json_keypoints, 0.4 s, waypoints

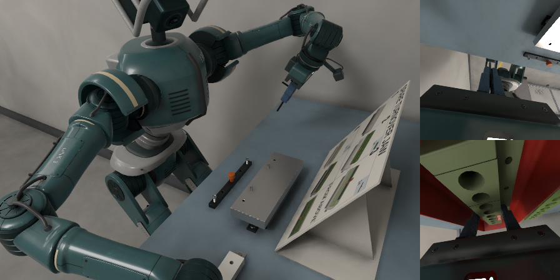R 593 -449 30, 64 1 -77, -2 100 0, 48. L 331 179 171, -43 1 -90, 0 -100 -1, 5. Base. Camera 629 -627 586, -49 68 -55, 83 55 -6
{"right": {"points": [516.2, -450.4, 121.5, 594.1, -482.9, 29.7, 592.8, -414.9, 29.7]}, "left": {"points": [383.1, 178.3, 279.5, 331.2, 167.0, 171.2, 331.1, 191.6, 171.5]}, "base": [0.0, 0.0, 0.000]}

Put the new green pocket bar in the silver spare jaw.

{"right": {"points": [516.2, -450.4, 120.7, 594.1, -489.7, 28.7, 592.5, -407.9, 28.7]}, "left": {"points": [383.0, 178.3, 279.6, 331.1, 169.3, 171.3, 331.0, 189.3, 171.5]}, "base": [0.0, -0.2, 0.000]}
